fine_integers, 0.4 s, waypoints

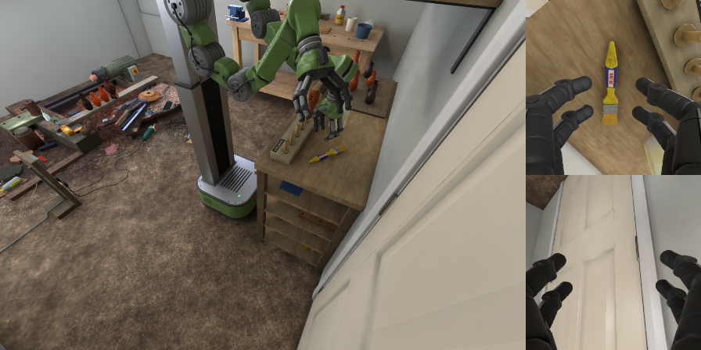R 621 -336 1198, 55 -47 -70, 65 76 0, 100, tips 18 -58 146, 18 58 147, -18 58 147, -18 -57 146. L 598 -92 958, -1 1 -100, -86 52 2, 46, tips 19 31 146, 18 -31 146, -18 -31 147, -18 31 146. Base. Camera 719 -859 1514, -31 59 -75, 88 48 1
62072,-33562,119755,8224,22206,-3463,10021,1814,-5812,14624,1842,5808,14672,-1842,5798,14662,-1842,-5743,14641,59766,-9206,95835,15408,-27299,-243,4566,1863,3083,14618,1842,-3083,14638,-1842,-3102,14673,-1842,3057,14625,0,0,0

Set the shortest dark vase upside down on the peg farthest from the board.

62053,-33494,123380,8219,22195,-3459,10016,1818,-5764,14618,1842,5750,14597,-1842,5794,14651,-1842,-5774,14637,59758,-9232,99360,15406,-27294,-250,4572,1864,3052,14615,1842,-3073,14644,-1842,-3081,14666,-1842,3058,14627,-7,16,-2
